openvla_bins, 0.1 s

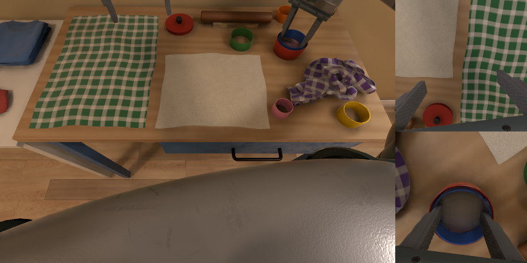R 338 -324 659, 0 40 92, -71 -65 28, 68. L -145 -310 473, 0 40 91, -98 20 -9, 128. Base. Head -13 66. Camera 1351, 0 -40 -92

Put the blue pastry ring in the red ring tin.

128 129 130 128 128 128 145 128 128 128 128 128 128 255 128 128 128 128 128
